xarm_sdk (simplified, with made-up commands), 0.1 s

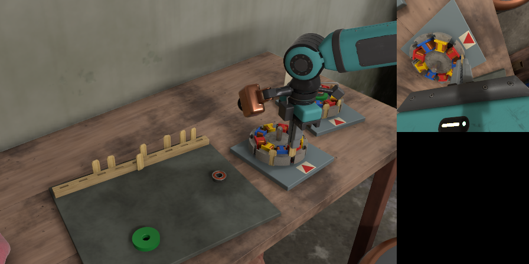R 405 -320 88, 0 0 -100, -7 100 0, 3. Camera 855 439 710, -22 -79 -57, -96 26 0
arm.set_servo_cartesian([404.8, -320.4, 87.7, 179.8, 0.1, -175.9])
arm.set_gripper_position(20)

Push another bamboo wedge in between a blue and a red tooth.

arm.set_servo_cartesian([404.6, -320.6, 79.7, 179.8, 0.1, -175.9])
arm.set_gripper_position(0)
